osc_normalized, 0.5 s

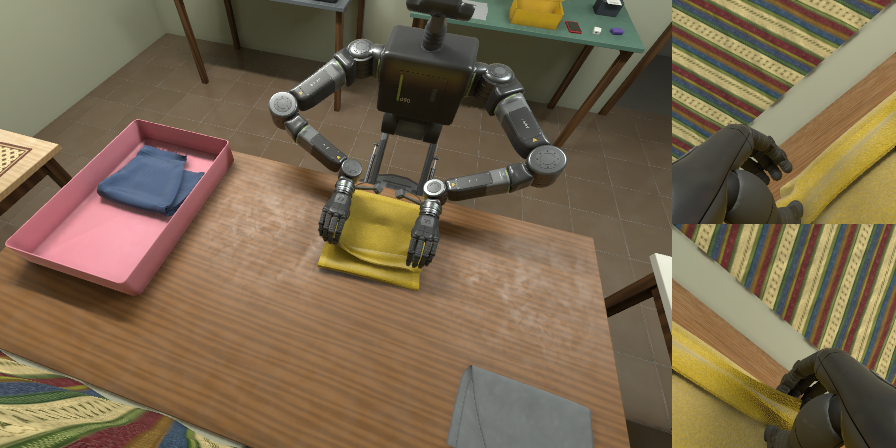R 638 -121 35, 67 0 -74, 74 6 67, 31, tips 15 24 124, 21 70 125, 4 70 125, -12 70 122, -27 72 109. L 637 112 36, 66 1 -75, -75 5 -66, 31, tips 15 -24 123, 21 -70 125, 4 -70 125, -13 -70 121, -28 -72 109. Base. Camera 1143 27 870, -55 -16 -82, -31 95 2

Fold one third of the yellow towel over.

[-0.005, 0.000, -0.002, 0.000, 0.000, 0.000, 0.37, 0.001, -0.021, 0.000, 0.000, -0.005, 0.000, 0.001, -0.006, 0.002, 0.000, 0.015, 0.000, -0.001, 0.010, 0.000, -0.004, 0.000, 0.001, -0.007, -0.008, -0.001, 0.39, 0.004, -0.003, 0.007, -0.001, 0.001, 0.004, 0.000, 0.000, 0.004, 0.000, -0.008, 0.001, -0.001, -0.008, 0.000, 0.000, 0.000, 0.000]
